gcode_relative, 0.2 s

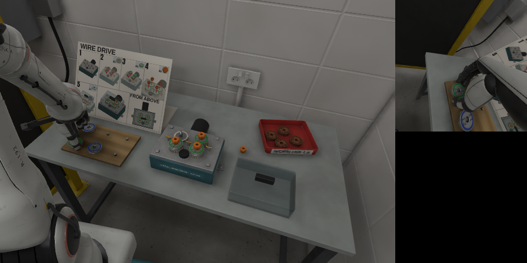R 486 248 33, 0 0 -100, 74 68 0, 43, tips 21 32 177, 34 96 178, 9 95 178, -14 57 91, -30 56 83. Base. Camera -69 -294 699, 72 10 -68, 18 -98 4

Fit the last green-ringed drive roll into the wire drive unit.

G91 G1 X0.8 Y-0.6 Z15.7 A0.0 B0.0 C0.0 S26.9
M100 (thumb) 0.1 3.6 -1.2
M100 (index) 0.4 -3.3 -0.3
M100 (middle) 0.1 -1.8 -0.1
M100 (ring) 0.1 0.5 -2.4
M100 (little) -0.2 1.1 -1.9
